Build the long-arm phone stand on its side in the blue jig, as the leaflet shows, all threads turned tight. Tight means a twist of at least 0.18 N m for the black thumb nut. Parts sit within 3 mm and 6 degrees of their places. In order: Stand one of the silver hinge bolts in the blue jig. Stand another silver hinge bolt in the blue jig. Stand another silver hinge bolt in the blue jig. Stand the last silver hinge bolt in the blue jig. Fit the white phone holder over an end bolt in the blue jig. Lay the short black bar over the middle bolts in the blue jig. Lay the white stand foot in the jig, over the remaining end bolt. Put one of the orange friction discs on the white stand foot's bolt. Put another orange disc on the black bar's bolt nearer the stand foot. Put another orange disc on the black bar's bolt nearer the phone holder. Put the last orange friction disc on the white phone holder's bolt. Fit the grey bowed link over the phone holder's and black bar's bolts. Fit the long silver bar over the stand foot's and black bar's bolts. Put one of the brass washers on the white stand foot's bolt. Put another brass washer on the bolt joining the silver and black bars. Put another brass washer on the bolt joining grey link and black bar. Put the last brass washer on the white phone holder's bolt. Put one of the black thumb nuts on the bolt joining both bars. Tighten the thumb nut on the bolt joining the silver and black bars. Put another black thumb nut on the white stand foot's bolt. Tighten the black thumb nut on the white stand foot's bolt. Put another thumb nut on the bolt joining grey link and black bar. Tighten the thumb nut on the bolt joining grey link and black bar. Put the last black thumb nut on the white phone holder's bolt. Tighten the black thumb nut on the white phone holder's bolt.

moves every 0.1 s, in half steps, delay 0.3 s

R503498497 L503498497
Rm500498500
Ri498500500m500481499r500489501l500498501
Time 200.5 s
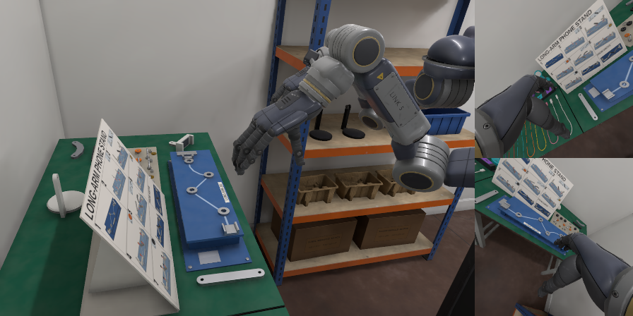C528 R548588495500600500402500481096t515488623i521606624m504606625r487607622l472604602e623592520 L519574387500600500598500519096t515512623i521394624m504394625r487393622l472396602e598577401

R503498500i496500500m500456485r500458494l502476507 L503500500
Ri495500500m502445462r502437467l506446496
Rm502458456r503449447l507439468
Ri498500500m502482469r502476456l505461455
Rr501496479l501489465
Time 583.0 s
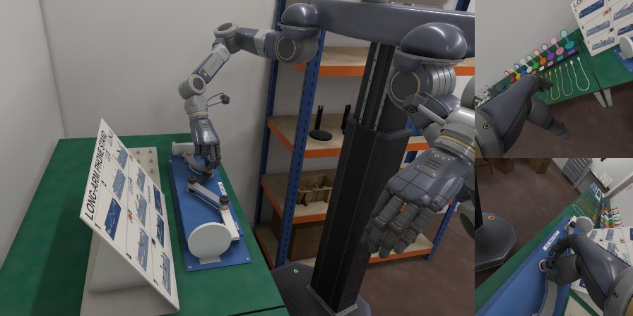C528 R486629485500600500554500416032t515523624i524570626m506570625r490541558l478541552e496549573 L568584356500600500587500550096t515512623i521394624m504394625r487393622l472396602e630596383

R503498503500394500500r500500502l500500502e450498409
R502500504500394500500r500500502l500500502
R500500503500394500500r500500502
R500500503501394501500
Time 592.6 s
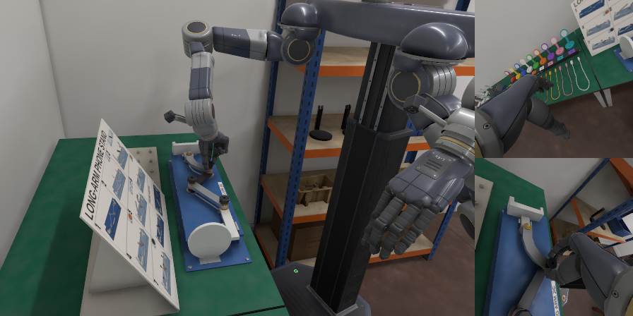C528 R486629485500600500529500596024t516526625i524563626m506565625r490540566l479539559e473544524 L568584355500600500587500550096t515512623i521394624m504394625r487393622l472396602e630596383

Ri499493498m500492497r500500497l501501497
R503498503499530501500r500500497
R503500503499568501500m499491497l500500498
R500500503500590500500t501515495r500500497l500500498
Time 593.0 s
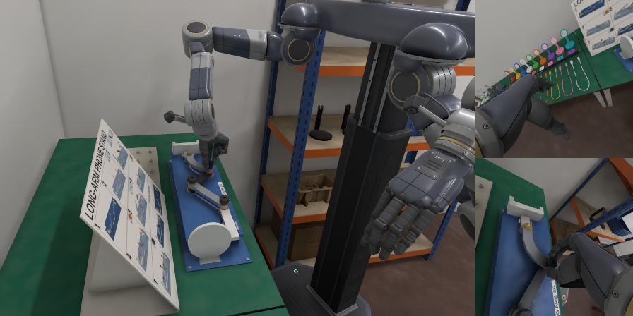C528 R486630485500600500530500596021t516529624i523564625m506565625r490540563l479539557e473544524 L568584355500600500587500550096t515512623i521394624m504394625r487393622l472396602e630596383

R500500503500596500500t501516495l500500498
R501500501500594500500r500501497l500501498
R501498501500594500500l500501498e521520573
R501498501500594500500t502516495r500501498
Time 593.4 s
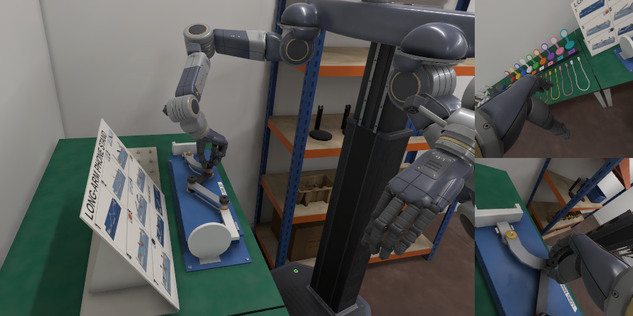C528 R486630485500600500580500560020t515529624i524564625m506565625r490540559l479540553e474548534 L568584355500600500587500550096t515512623i521394624m504394625r487393622l472396602e630596383

R501500501500594500500
R503500500499594501500
R503498500499594501500i499493498r499501499l500501499
R501498501500594500500
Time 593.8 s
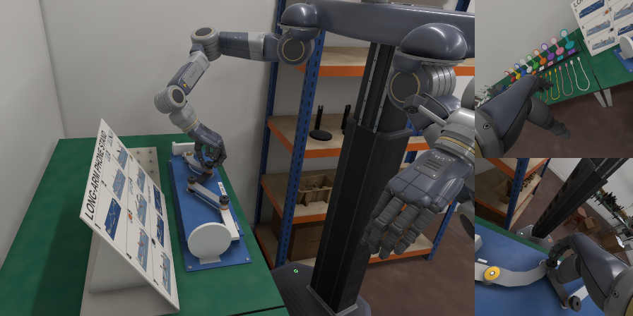C528 R486630485500600501600500492020t515529624i524564625m506565625r491541557l479541552e480551550 L568584355500600500587500550096t515512623i521394624m504394625r487393622l472396602e630596383

R501500501500596500500e559500577
R501500501500596500500
R500500500499594501500
R500500500499582501500
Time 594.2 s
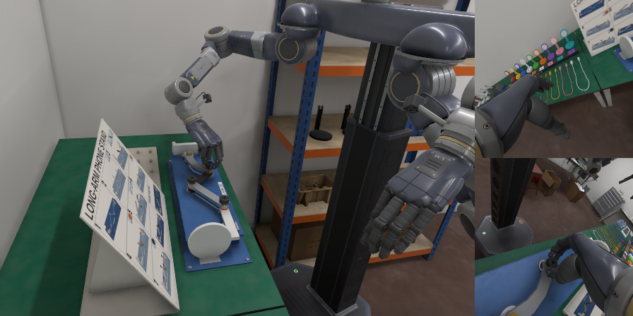C528 R486630485500600501568501427020t515529624i524564625m506565625r490542556l478542551e491552568 L568584356500600500587500550096t515512623i521394624m504394625r487393622l472396602e630596383

R500500500500568500500
R500500500500560500500
R500500500500544500500t501509498i499496499m500495498
R500498500500516500500t500501500i500499500m500499500
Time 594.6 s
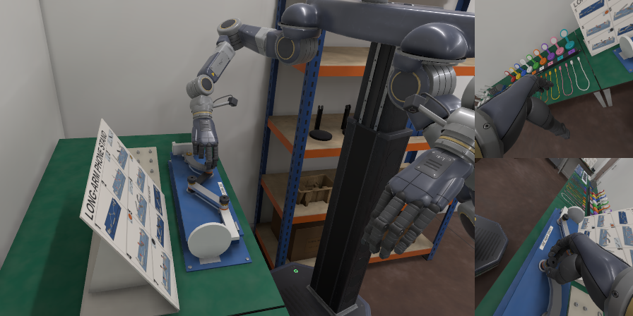C528 R486630485500600500512501401020t515529624i524564625m506565625r490542556l478542551e499543576 L568584356500600500587500550096t515512623i521394624m504394625r487393622l472396602e630596383

R501500501500484500500t500499500i500501500m500501500
R500500503500454500500t500498500i500503500m500503500e514572518
R501498501500434500500t500497500i500504500m500504500
R501498501499422499500t500496500i500506500m500505500r500499502l500499501
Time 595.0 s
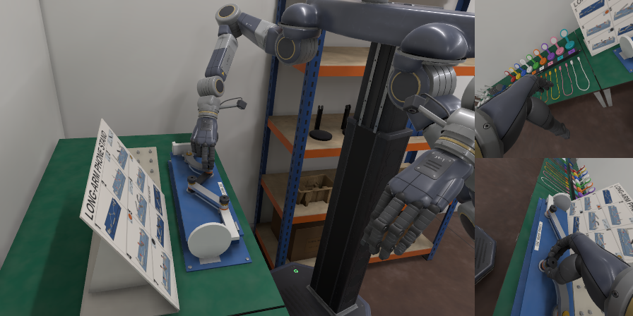C528 R486630485500600501499501400023t515527625i524564625m506566626r490542556l478542551e498538575 L568584355500600500587500550096t515512623i521394624m504394625r487393622l472396602e630596383

R501500501500406500500t500496500i500504500r500499504l500499504
R503500500500396500500l500499503
R503498500500394500500t500499500i500501500r500499506l501499505
R501498501500392500500l500500503
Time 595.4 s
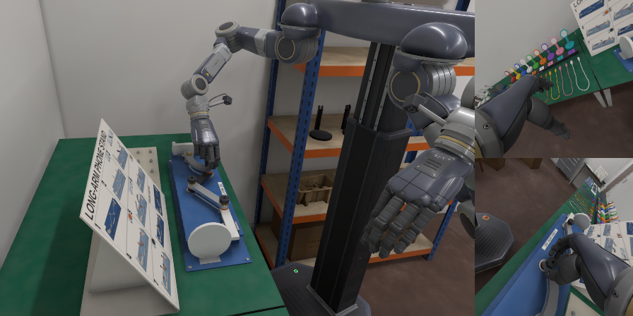C528 R486630485500600500547500412031t515524624i524569625m506570625r490541557l478541551e497549574 L568584356500600500587500550096t515512623i521394624m504394625r487393622l472396602e630596383

R501500501500392500500r500500504l500500503
R501500501500394500500r500500502l500500502e454496408
R503500503500394500500r500500502
R500498503500394500500
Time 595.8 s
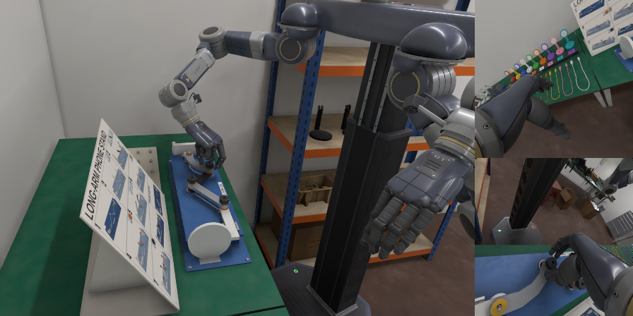C528 R486630485500600500597500474034t515522624i524571625m506571625r490540564l478540557e484551558 L567584355500600500587500550096t515512623i521394624m504394625r487393622l472396602e630596383

R500498503501394501500l501500501
R501500501501394501500t500505500i500496500m500495500l501499501
R501500501500394500500
R500500503500414500500t500505500i500496500m500495500l500499501
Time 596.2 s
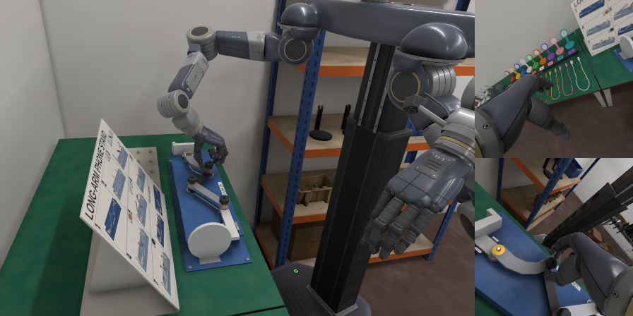C528 R486630485500600500579500562034t515522624i524571625m506571625r490540566l478540558e474548534 L568584355500600500587500550096t515512623i521394624m504394625r487393622l472396602e630596383

R501500501500458500500t500505500i500496500m500495500
R501498501500490500500t500499500i500496500m500495500
Rt500499500i500496500m500499500
Ri500495500
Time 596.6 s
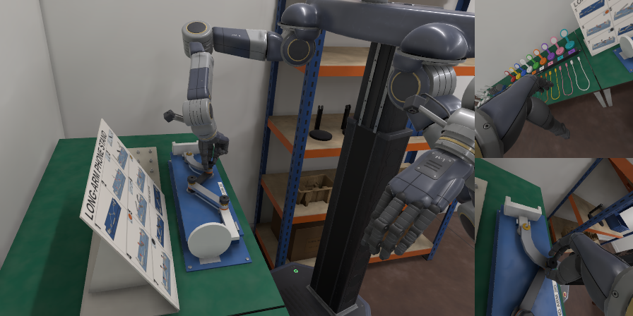C528 R486630485500600500530500595024t515527625i524566625m506566626r490540566l479539560e473544524 L568584355500600500587500550096t515512623i521394624m504394625r487393622l472396602e630596383

Ri500495500
R503500503500506500500t500504499i499499500m500498499
R503500503500538500500t500509498i499498499m500495498r500500499l500501499
R501500501499576501500t500510498r500500497l501500497
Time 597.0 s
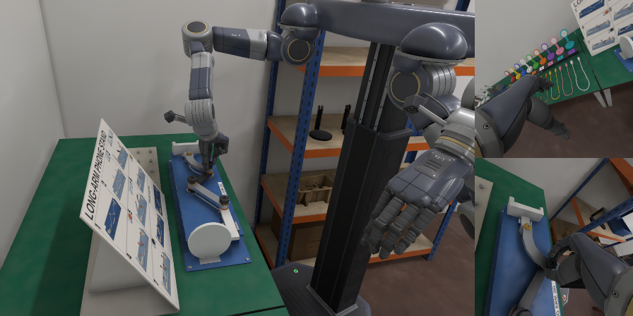C528 R486629485500600500530500596024t515525625i524562626m506565626r490540566l478539560e473544524 L568584355500600500587500550096t515512623i521394624m504394625r487393622l472396602e630596383

R501500501497596500500t501511497i499496498m500495498l501501497e509528556
R501500501499600499500t502512497i499495498m500494498r500500497
R501500501500598500500i499494498m500493498r500500497l501500498
R503500500500598500500l500500498
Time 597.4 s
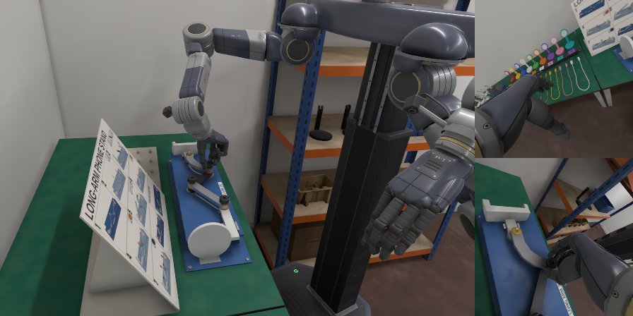C528 R486630485499600500564500577022t515527624i524563625m506564625r490540564l479539558e473546528 L568584355500600500587500550096t515512623i521394624m504394625r487393622l472396602e630596383

R503500500500600500500r500500497l500500498
R501498501499598501500r500500497l500500498
R501500501499598501500
R500500500500598500500r500501497l500501498
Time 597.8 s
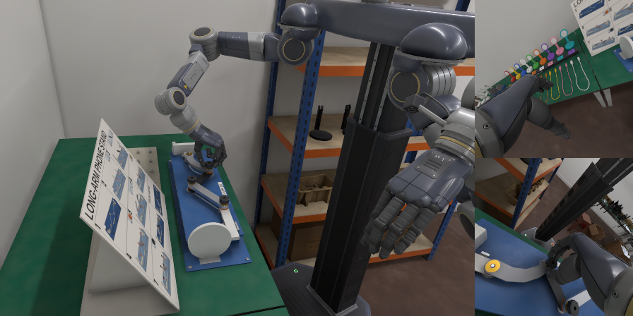C528 R486630485500600500599500511021t515527624i524562625m506564625r490540561l479540555e477551544 L568584355500600500587500550096t515512623i521394624m504394625r487393622l472396602e630596383

R500500500500598500500e558504579
R500500500500594500500t501510498i499496499m500494498r500501499
R500498500500556500500t500504499i500498499m500498499r500500501l500499500
R500498500499506501500t500499500i500501500m500501500r500499501l500499501
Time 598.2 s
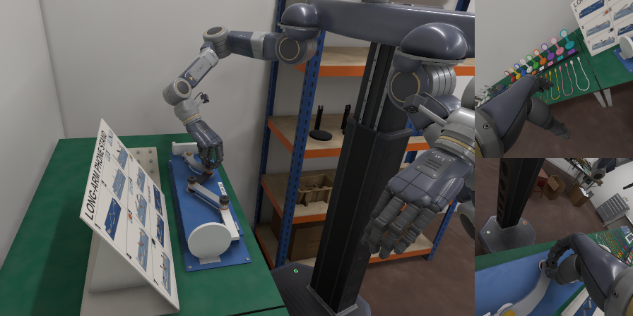C528 R486630485500600500579500439021t515527624i524562625m506564625r490540558l478540553e487552562 L568584356500600500587500550096t515512623i521394624m504394625r487393622l472396602e630596383

R500500500499454501500t500498500i500502500m500502500r500499501
R501500501500414500500t500497500i500503500m500503500
R501500501500396500500t500496500i500504500m500504500
R501500501500392500500i500506500m500505500r500500503l501500502
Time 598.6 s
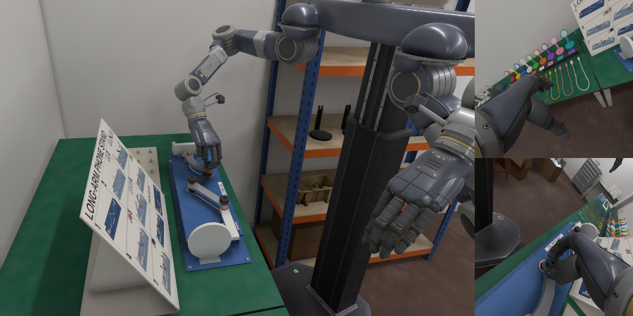C528 R486630485499600500567500425024t515526624i524564625m506565626r490540558l478540553e492552569 L568584356500600500587500550096t515512623i521394624m504394625r487393622l472396602e630596383

R501498501500394500500t500498500r500500504l501498503
R503498503501394501500r500499503l501499505
R503498503501394501500i499501500r500500502
R501498501500394500500r500500502l500501503
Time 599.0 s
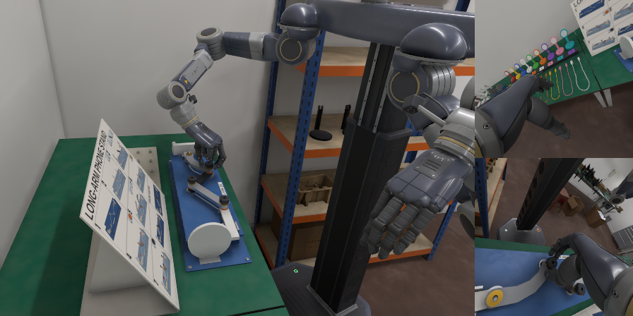C528 R486630485500600499600500497033t515522624i524570625m506571626r490540561l479539555e479551550 L567584355500600500587500550096t515512623i521394624m504394625r487393622l472396602e630596383

R501500501500394500500
R501500501500394500500r500500502
R499500501500394500500e493484445
R500500503500394500500t500503500i500498500m500496500r500501502
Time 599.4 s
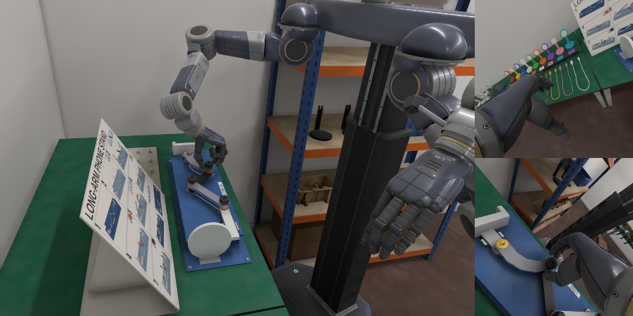C528 R486630485500600499570500571034t515522624i523571625m506571626r490539564l479539559e474547531 L568584355500600500587500550096t515512623i521394624m504394625r487393622l472396602e630596383

R501498501500394500500t500505500i500496500m500494500
R501498501500400500500t500505500
R501500501500436500500t500504500i500496500m500494499
R501500501500478500500t500499500i500496500m500494500
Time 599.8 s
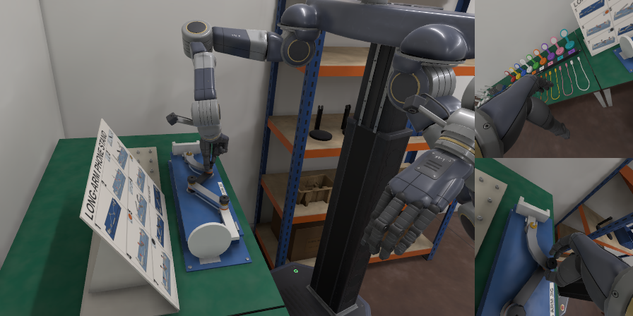C528 R486630485500600500505500600031t515523624i523570625m506569626r491540565l479539559e473544523 L568584355500600500587500550096t515512623i521394624m504394625r487393622l472396602e630596383

Ri500496500
Ri500496500m500500499
R501500501500504500500i500496500m500501499
R501500501500532500500t500501500i501500500m500498499
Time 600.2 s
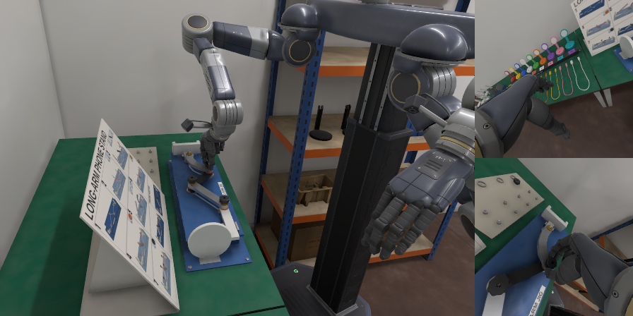C528 R486630485500600500466500594024t515525625i523564625m506563626r491540566l479539559e473539519 L568584355500600500587500550096t515512623i521394624m504394625r487393622l472396602e630596383

R501500501499566501500t500507499i500498499m500495499r500500499
R501500501500580500500t500511498i499497499m500493499r500500497l500500497
R501500501500582500500t501509498l501500497
R503500503500582500500t502510498i499496499m499492497r500500497
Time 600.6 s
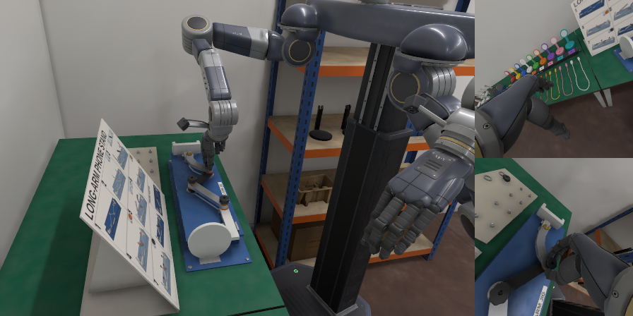C528 R486630485500600500491500600023t515525624i524563625m507563626r491540566l479539559e473541520 L568584355500600500587500550096t515512623i521394624m504394625r487393622l472396602e630596383

R504500501500578500500t502511497i499495498m499491496r500500497l501501498
R503500500500550500500l500500498
R501500501499518499500r499500497l500500498
Rt502513497r499500497l500500498
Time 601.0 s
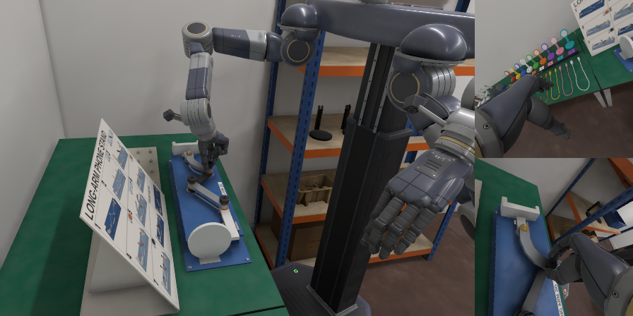C528 R486630485500600500551500586021t515526624i524562625m506563626r491540562l479539556e473546527 L568584355500600500587500550096t515512623i521394624m504394625r487393622l472396602e630596383

R501498499499500501500t502515497i499495499m499491497l500501498
Rt502516496i499494499m499490496r500501497l500501498
Ri499494498l500501498
R501500501500504500500i499493498
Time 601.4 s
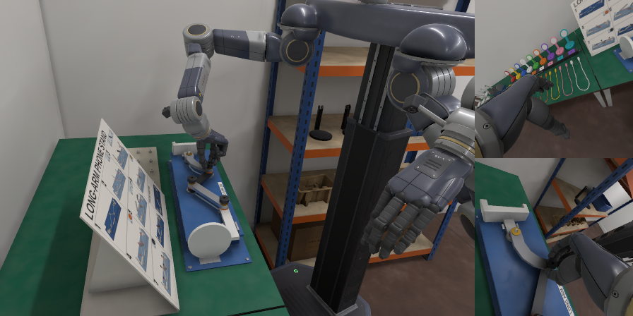C528 R486630485501600500558500581021t515526624i523562625m506563626r490540559l479540554e473547529 L568584356500600500587500550096t515512623i521394624m504394625r487393622l472396602e630596383

R503500500500538500500r500501499l500501499e504514522
R503500500500578500500
R501500501500596500500
R501500501500600500500r500502499
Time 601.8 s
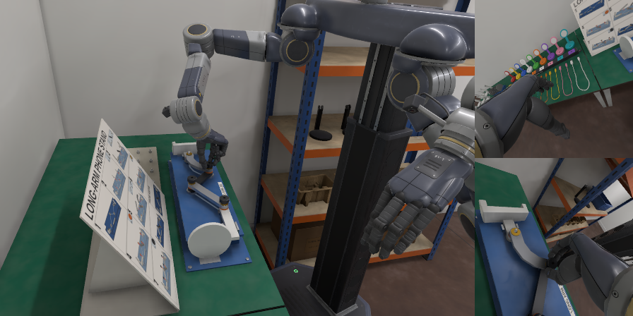C528 R486630485500600500568500573021t515527624i524562625m506563626r490541557l478541551e474548531 L568584355500600500587500550096t515512623i521394624m504394625r487393622l472396602e630596383

R501500501499600501500t504513496i499495498
R503498500499600501500t504515496i499494498
R501498499500600500500t505515496e546516587
R500498500500602500500t506515496
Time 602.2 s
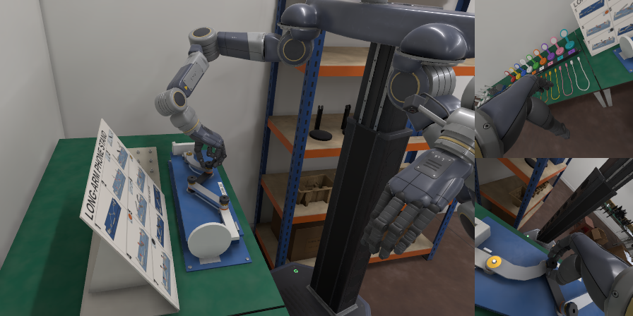C528 R486630485500600500600500507020t513527624i524562625m506563626r490543556l478542551e478551547 L568584356500600500587500550096t515512623i521394624m504394625r487393622l472396602e630596383

R500500500500602500500t507515496m500489495
R500498500500596500500
R500498500499562501500
Rt510515496
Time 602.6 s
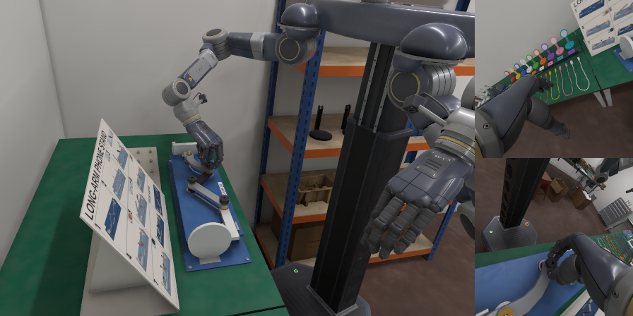C528 R486630485500600500582500443019t511528624i524561625m506563626r490543556l478542551e486553561 L568584356500600500587500550096t515512623i521394624m504394625r487393622l472396602e630596383

R499498501500504500500
hold
R500498500500506500500t512515496
R499500501501536501500
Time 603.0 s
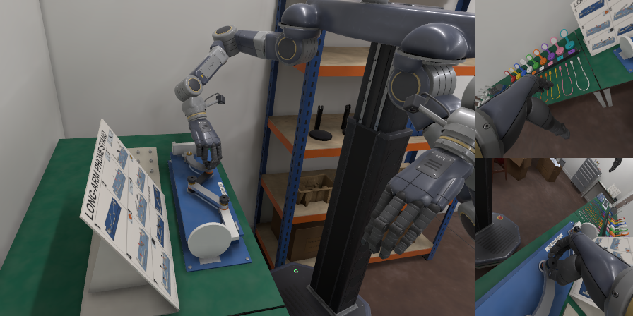C528 R486630485500600500556500417019t510528624i525561625m506563626r490543556l478542551e494552571 L568584356500600500587500550096t515512623i521394624m504394625r487393622l472396602e630596383

R499500501501566501500e532474534
R501498501499552501500
R500498500499522501500
hold
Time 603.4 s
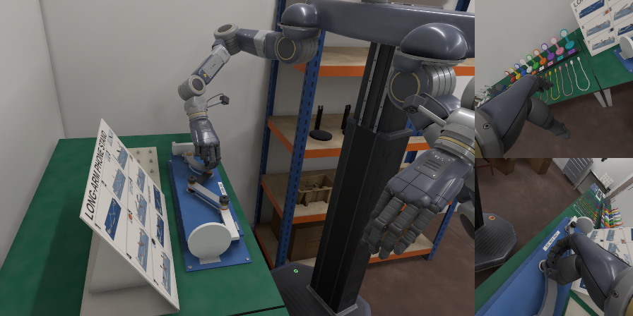C528 R486630485500600501533501406020t512528624i525561625m506564626r490543556l478542551e498549575 L568584355500600500587500550096t515512623i521394624m504394625r487393622l472396602e630596383

hold
Rt504512497i498497499m499489496
Rt501504499i499499500m500496499
Rt500499500i500501500m500501500
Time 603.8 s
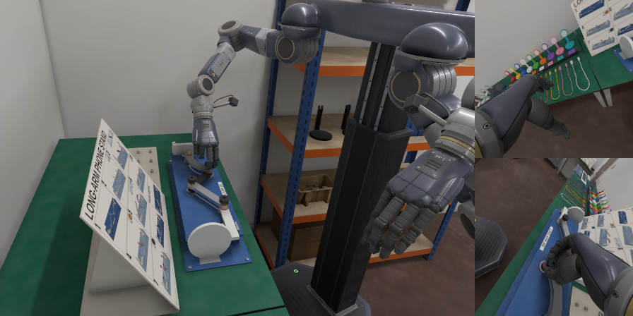C528 R487630485500600500524500403019t517528624i524560624m506564626r490543556l478542551e499548576 L568584356500600500587500550096t515512623i521394624m504394625r487393622l472396602e630596383

Rt500498500i501502500m500502500
R497500503t501498500i500503500m500503500
Rt500497500i500503500m500504500
Rt499494500i500509500m500507499r500499502l500500502
Rt499497500i499509500r500498506l500499503
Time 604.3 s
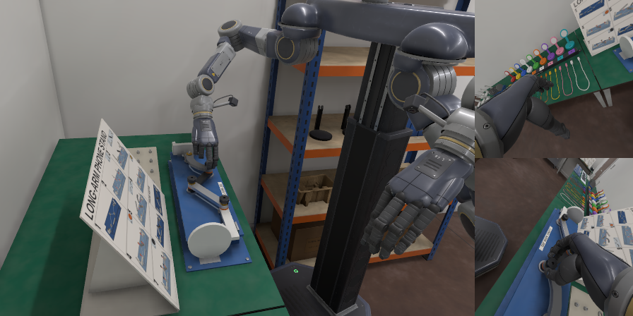C528 R486630484500600500523500403024t517525624i525563625m506565626r490543556l478542551e499548576 L568584355500600500587500550096t515512623i521394624m504394625r487393622l472396602e630596383

Ri499506500r500498504l501498506
Rt499500500m500501500r500497504l500499504
Rr500498504l500500503
Rl500500502
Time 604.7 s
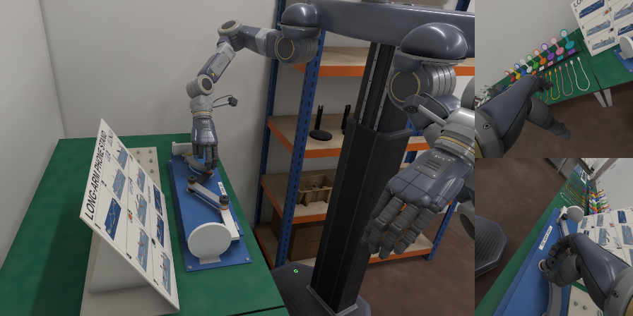C528 R486630485500600500523500403036t516521624i524572625m506572625r490541559l478541553e499547576 L568584356500600500587500550096t515512623i521394624m504394625r487393622l472396602e630596383

hold
Rr500501502l501499502
hold
R501498501
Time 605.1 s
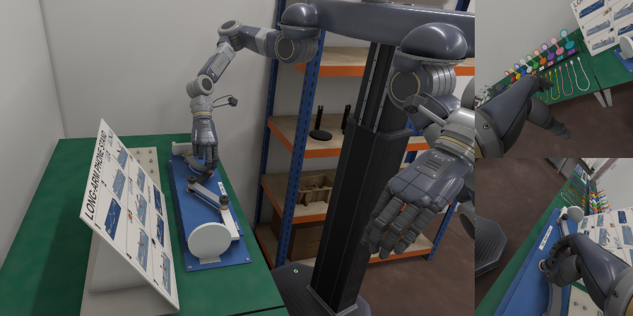C528 R486630485500600500523500403037t515521624i524573625m506573625r490539564l478540557e499547576 L568584355500600500587500550096t515512623i521394624m504394625r487393622l472396602e630596383

R501484501500502500500
R496466504500504500500
R473460516500514500500
R448464528500524500500t500499500i500501500m500501500
R430474539500530500500
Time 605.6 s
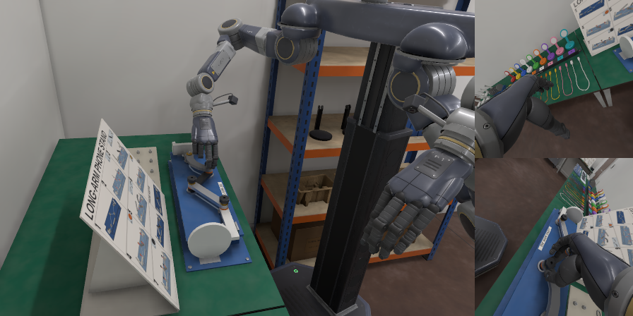C528 R485626485500600500522500402037t515521624i524573625m506573625r490540565l479539559e500545577 L567584355500600500587500550096t515512623i521394624m504394625r487393622l472396602e630596383

R417482544500534500500
R413488546500534500500e513504509
R415494547500534500500
R416500546500534500500
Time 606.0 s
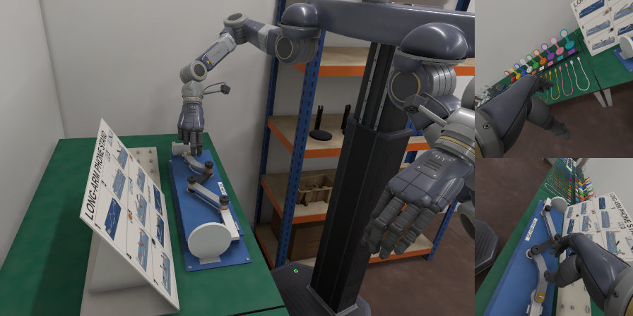C528 R470620493500600500500500400038t515520624i524573625m506574625r490540566l479539559e504541580 L568584356500600500587500550096t515512623i521394624m504394625r487393622l472396602e630596383

R416502546501532501500
R416506546501532501500
R416508546499534501500
R416512546499534501500
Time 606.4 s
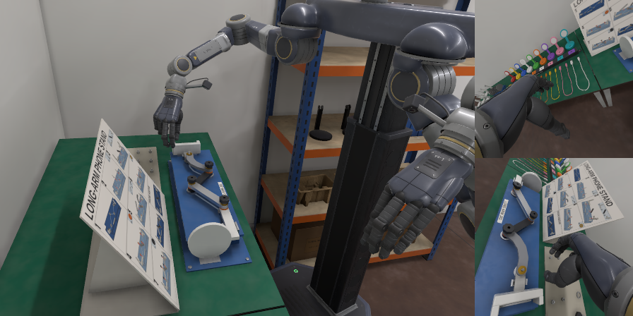C528 R453619502500600500478500403038t515520624i524573625m506574625r490540566l479539559e505542581 L568584356500600500587500550096t515512623i521394624m504394625r487393622l472396602e630596383

R416514546501534501500
R417520544501534501500
R419524543501532501500
R420530541501532501500
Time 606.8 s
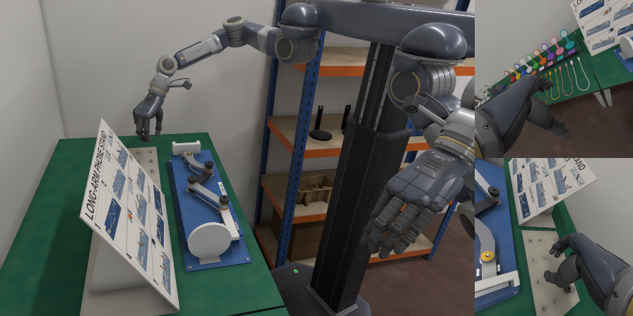C528 R431622513501600500450500413038t515520624i524573625m506574625r490540566l479539559e501544578 L568584356500600500587500550096t515512623i521394624m504394625r487393622l472396602e630596383

R423534541500534500500
R431540538499532501500
R442544531500528503500
R460540523501522501500
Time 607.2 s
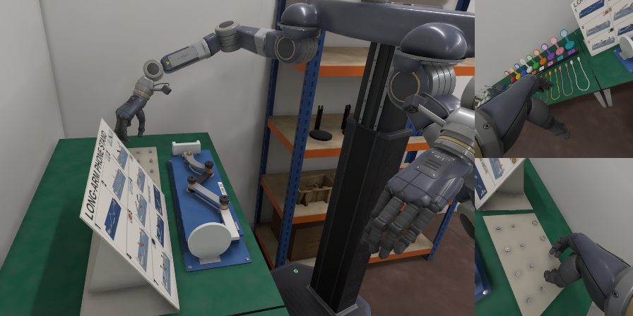C528 R413629522501600500430501429038t515520624i524573625m506574625r490540566l479539559e495549572 L567584356500600500587500550096t515512623i521394624m504394625r487393622l472396602e630596383

R475532516501516501500
R489518506501508501500
hold
hold
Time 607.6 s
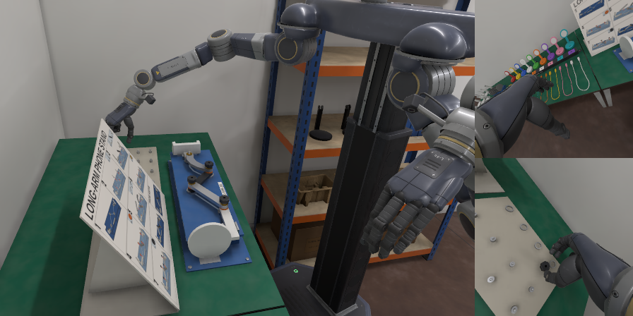C528 R403637527501600500419501441038t515520624i524573625m506574625r490540566l479539559e491554567 L567584356500600500587500550096t515512623i521394624m504394625r487393622l472396602e630596383

hold
hold
hold
R501496499
hold
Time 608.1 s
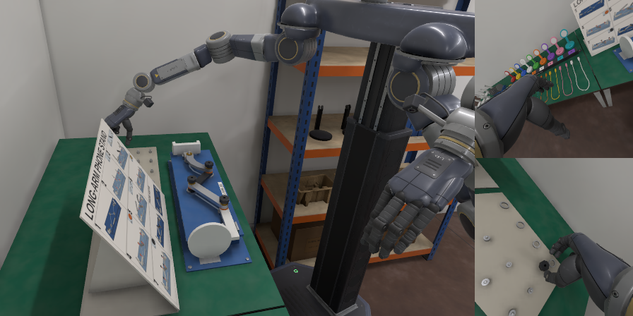C528 R402639528500600500418500443038t515520624i524573625m506574625r490540566l479539559e490556566 L568584356500600500587500550096t515512623i521394624m504394625r487393622l472396602e630596383

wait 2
R503514503
R504528504
R504532501499500501500
R503528500
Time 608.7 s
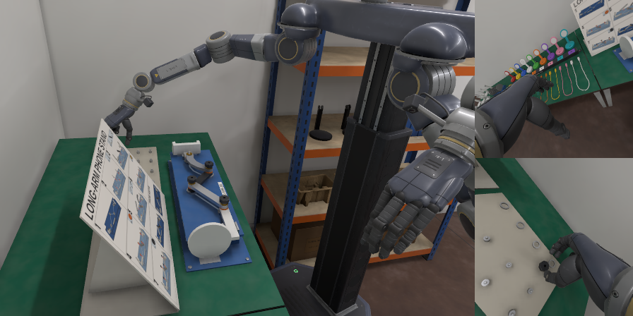C528 R402639528500600500418500443038t515520624i524573625m506574625r490540566l479539559e490556566 L567584356500600500587500550096t515512623i521394624m504394625r487393622l472396602e630596383

R503522500
R503514500
hold
hold
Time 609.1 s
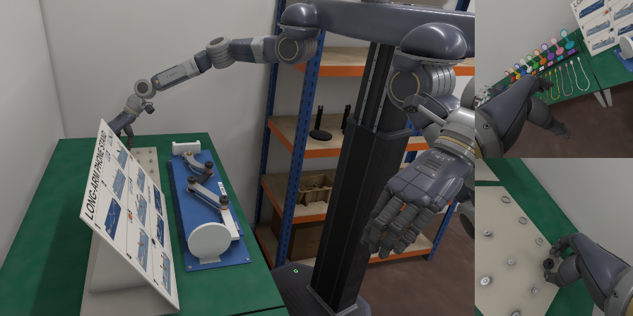C528 R403645528500600500418500443038t515520624i524573625m506574625r490540566l479539559e490561564 L567584356500600500587500550096t515512623i521394624m504394625r487393622l472396602e630596383

R501498501t500504500i500497500m500496500
Ri500496500m500495500
Rt500504500m500495500
Rt500504500i500496500m500495500
Ri500496500m500495500
